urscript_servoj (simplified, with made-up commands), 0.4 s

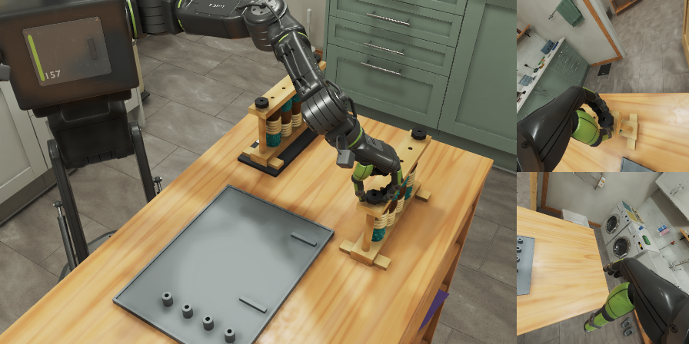R joints 91 33 -55 87 -121 100 -138, 580 -180 341, 0 0 -100, 100 0 0, 96, tips 15 -12 123, 21 106 124, 4 106 125, -13 107 122, -28 104 102. L joints 103 39 -116 48 72 -80 86, 633 491 183, 0 1 -100, -26 -96 -1, 26, tips 16 -26 124, 24 -67 125, 6 -66 125, -10 -40 64, -21 -39 57. Torso joints 454. Base. Camera 1302 27 938, -71 24 -66, 34 94 -2
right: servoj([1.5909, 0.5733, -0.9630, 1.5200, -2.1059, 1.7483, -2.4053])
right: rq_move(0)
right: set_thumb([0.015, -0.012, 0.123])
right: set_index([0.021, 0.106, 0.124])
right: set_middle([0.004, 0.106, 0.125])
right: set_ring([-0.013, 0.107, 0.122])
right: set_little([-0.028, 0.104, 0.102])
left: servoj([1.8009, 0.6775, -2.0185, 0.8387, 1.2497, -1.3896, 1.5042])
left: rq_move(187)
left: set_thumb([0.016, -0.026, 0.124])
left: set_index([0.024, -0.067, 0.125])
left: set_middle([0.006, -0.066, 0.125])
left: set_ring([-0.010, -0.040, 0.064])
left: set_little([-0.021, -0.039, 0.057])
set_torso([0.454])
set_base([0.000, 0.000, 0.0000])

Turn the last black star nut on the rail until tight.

right: servoj([1.5893, 0.5734, -0.9637, 1.5189, -2.1070, 1.7462, -2.4061])
left: servoj([1.8275, 0.9454, -1.9414, 1.0932, 1.3444, -0.9824, 0.7643])
left: rq_move(228)
left: set_thumb([0.017, -0.042, 0.120])
left: set_index([0.023, -0.058, 0.123])
left: set_middle([0.006, -0.058, 0.122])
left: set_ring([-0.010, -0.040, 0.060])
left: set_little([-0.021, -0.040, 0.055])
set_base([0.000, 0.000, -0.0001])
